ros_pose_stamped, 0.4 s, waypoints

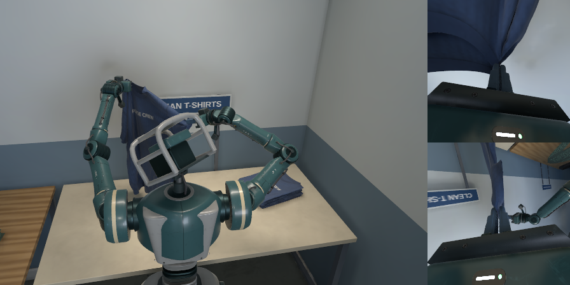R 474 -92 1436, 66 65 -38, -70 71 0, 5. L 769 194 1533, 96 -26 -12, 26 97 -1, 2. Base. Camera -891 79 2045, 87 -18 -46, -19 -98 3
right_pose: {position: {x: 0.4740, y: -0.0924, z: 1.4358}, orientation: {x: -0.315, y: 0.768, z: 0.211, w: 0.516}}
right_gripper: {position: 0.0049}
left_pose: {position: {x: 0.7689, y: 0.1944, z: 1.5331}, orientation: {x: 0.096, y: 0.741, z: -0.090, w: 0.659}}
left_gripper: {position: 0.0022}
base: {forward: 0.0000, left: 0.0000, turn_left: 0.000}

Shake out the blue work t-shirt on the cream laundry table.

right_pose: {position: {x: 0.4730, y: -0.0924, z: 1.4362}, orientation: {x: -0.316, y: 0.768, z: 0.211, w: 0.516}}
right_gripper: {position: 0.0037}
left_pose: {position: {x: 0.7683, y: 0.1947, z: 1.5338}, orientation: {x: 0.095, y: 0.740, z: -0.090, w: 0.659}}
left_gripper: {position: 0.0000}
base: {forward: -0.0155, left: 0.0223, turn_left: -0.110}
